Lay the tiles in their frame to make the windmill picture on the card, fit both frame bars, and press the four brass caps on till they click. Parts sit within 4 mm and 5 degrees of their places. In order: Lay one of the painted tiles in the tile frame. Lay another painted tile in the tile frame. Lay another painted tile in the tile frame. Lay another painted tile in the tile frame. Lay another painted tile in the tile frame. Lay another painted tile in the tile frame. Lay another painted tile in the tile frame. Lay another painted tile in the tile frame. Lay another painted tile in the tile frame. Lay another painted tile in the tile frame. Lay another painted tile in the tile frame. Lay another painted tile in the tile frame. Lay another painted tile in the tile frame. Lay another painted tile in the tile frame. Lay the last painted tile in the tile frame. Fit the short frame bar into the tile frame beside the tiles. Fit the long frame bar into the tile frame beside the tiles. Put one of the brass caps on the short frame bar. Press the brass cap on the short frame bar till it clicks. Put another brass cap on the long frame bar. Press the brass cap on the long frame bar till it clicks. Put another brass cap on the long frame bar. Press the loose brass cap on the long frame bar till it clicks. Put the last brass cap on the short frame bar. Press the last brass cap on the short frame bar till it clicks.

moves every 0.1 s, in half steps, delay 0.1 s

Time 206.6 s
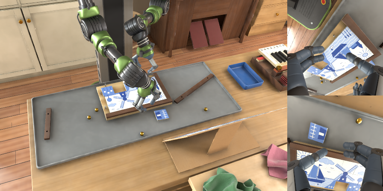C547 R506713432513598482436495424032t500475629i512525630m488524631e442659504 L509709489497599486591497459050t500534631i512467632m488467632e527668582

R327480485435390521500t500501500i500499500m500499500 L524486450467388529500
R327482485433394532500t500499500 L524486452463390535500
R329486484440398549500 L524488452467392540500
R328490482453402562500 L524490452471394545500
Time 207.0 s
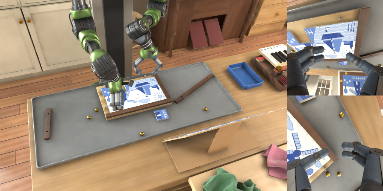C547 R476710428523587456498456410030t500476629i512523630m488523630e431665518 L513707479495593463596515525050t500534631i512467632m488467632e524668576

R329498478477404573500 L526490450474398550500
R328506476498406578500 L525492448475400554500
R329512473514404575500 L525496448481402557500
R329516473524400568500 L523498448487404559500
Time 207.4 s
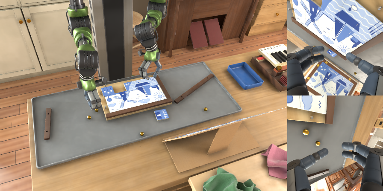C547 R445710424514589456566458437031t500476629i512523630m488523631e427666519 L517706469497584446553547570050t500534631i512467632m488467632e524668570

R328520474537396555500 L524500450496406560500
R332522474548396543500 L524504450505406559500
R347520476545404529500 L525508448517404558500
R371514479535418516500 L525512446524404555500
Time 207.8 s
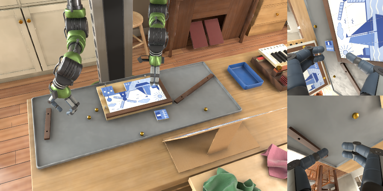C547 R415714420505599485599493487031t500476629i512523630m488523631e423664511 L522706460500583444487556582050t500534631i512467632m488467632e526666560

R410508487521442508500 L525514446527404552500
R448504494513466502500 L525514446529402550500
R476500497 L525518446533398544500
R494498500503494501500 L525520446540394538500
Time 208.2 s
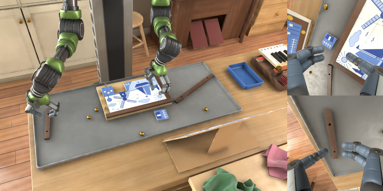C547 R400716418504600501598496519031t500476629i512523630m488523631e420662507 L526709449502591460427529562050t500534631i512467632m488467632e529662545

R500498500 L525522446540394531500
L523520448536396526500
R500498500498500501500 L521516455529406518500
L517514463525420511500
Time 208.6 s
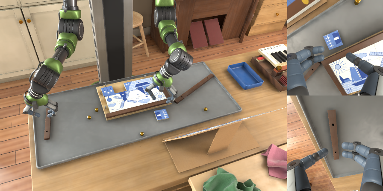C547 R400716417503600501598496521031t500476629i512523630m488523631e420662507 L530714440502599485400503507050t500534631i512467632m488467632e533655532

L511510475521444506500
L506508486518468503500
L504504494511486501500
L502502499
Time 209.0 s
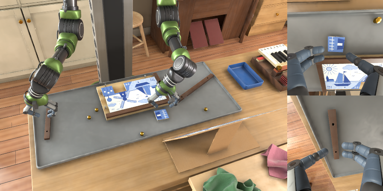C547 R400716417503600501598497521031t500476629i512523630m488523631e420662507 L532716436501600498403501476050t500534631i512467632m488467632e534652526

hold
hold
hold
hold
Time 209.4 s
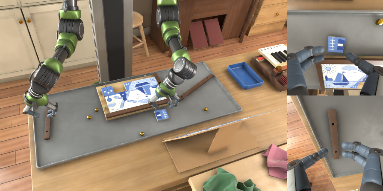C547 R400716417503600501598497521031t500476629i512523630m488523631e420662507 L532716435501600500404501474050t500534631i512467632m488467632e534651525

hold
R503498503
L503498503
hold
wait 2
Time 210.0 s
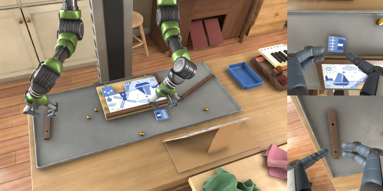C547 R400716417503600501598497521031t500476629i512523630m488523631e420662507 L532716436501600500404501474050t500534631i512467632m488467632e534651525

L499532503
L497564503501502502500
L497572503
L499556503
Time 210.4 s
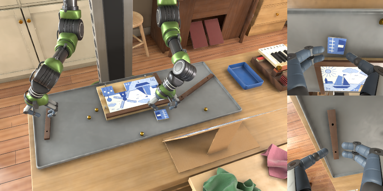C547 R400716417503600501598497521031t500476629i512523630m488523631e420662507 L532723436501600501403501474050t500534631i512467632m488467632e535649523

L501538504498500501500
L501524504
L501514504
L501508502t500496498i500504498m500504498
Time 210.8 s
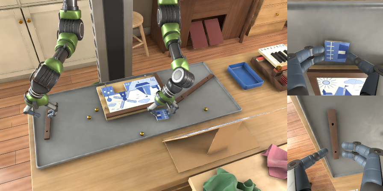C547 R400716417503600501598497521031t500476629i512523630m488523631e420662507 L532730436500600500403501474050t500534631i512467632m488467632e535648522

Lt500495498
Li500504499m500504499
Lt500498500i500499500m500501500
Lt500496499i500502500m500504499
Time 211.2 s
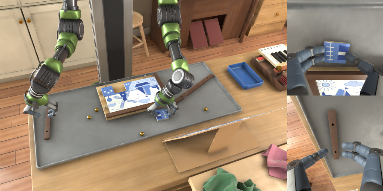C547 R400716417503600501598497521031t500476629i512523630m488523631e420662507 L532731435500600500403500474045t500531629i512469631m488469631e535648521

L499502504t500492497i500505498m500507498
Lt500489495i500508497m500509496
hold
Lt500488496m500510497
L501500504
L501498504i500509497
L501496504
hold
L501494502
L499492503
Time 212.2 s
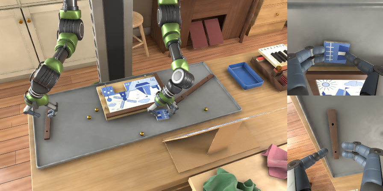C547 R400716417503600501598497521031t500476629i512523630m488523631e420662507 L532731436500600500403500474045t500531629i512469631m488469631e535648522

L499490503
L501490504
L501486502
L501482502
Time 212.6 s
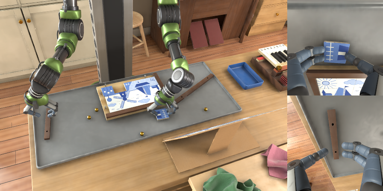C547 R400716417503600501598497521031t500476629i512523630m488523631e420662507 L531729436501600500403501474045t500531629i512469631m488469631e535649522

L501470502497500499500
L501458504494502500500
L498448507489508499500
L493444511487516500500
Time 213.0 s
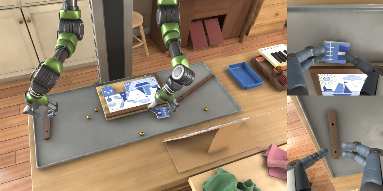C547 R400716417503600501598497521031t500476629i512523630m488523631e420662507 L532724436501600498403500475045t500531629i512469631m488469631e534652526

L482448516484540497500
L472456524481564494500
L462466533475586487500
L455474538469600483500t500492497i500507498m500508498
